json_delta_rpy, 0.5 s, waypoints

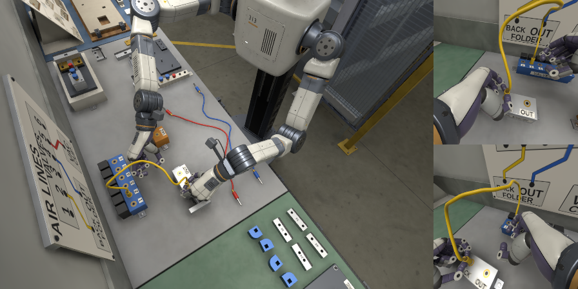R 726 32 114, 9 63 -77, 99 -14 1, 15, tips 17 26 107, 17 68 108, 6 44 74, -10 40 66, -21 39 59. L 674 128 65, 15 -63 -76, -98 -21 -2, 3, tips 20 -34 107, 19 -57 109, 6 -45 62, -10 -43 56, -22 -42 51. Base. Camera 854 380 842, -41 -31 -86, -65 76 4

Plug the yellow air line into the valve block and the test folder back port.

{"right": {"position": {"x": 2.0, "y": 0.2, "z": -1.5}, "rotation": {"roll": 0.0, "pitch": 0.2, "yaw": -0.1}, "grip": 0.15, "thumb": {"thumb_x": 0.0, "thumb_y": 0.1, "thumb_z": 0.0}, "index": {"index_x": 0.0, "index_y": 0.7, "index_z": 0.1}, "middle": {"middle_x": 0.0, "middle_y": -0.4, "middle_z": 0.0}, "ring": {"ring_x": -0.1, "ring_y": 0.5, "ring_z": -0.2}, "little": {"little_x": -0.5, "little_y": 0.2, "little_z": -0.8}}, "left": {"position": {"x": 0.1, "y": -1.0, "z": -20.2}, "rotation": {"roll": 0.2, "pitch": 0.8, "yaw": 0.0}, "grip": 0.00, "thumb": {"thumb_x": 0.8, "thumb_y": -22.7, "thumb_z": -15.5}, "index": {"index_x": 4.5, "index_y": 22.2, "index_z": -16.7}, "middle": {"middle_x": 0.0, "middle_y": 0.0, "middle_z": -0.1}, "ring": {"ring_x": -0.1, "ring_y": -0.3, "ring_z": -0.1}, "little": {"little_x": 0.5, "little_y": 0.4, "little_z": 0.3}}, "base": {"forward": 0.0, "left": 0.1, "turn_left": 0.0}}
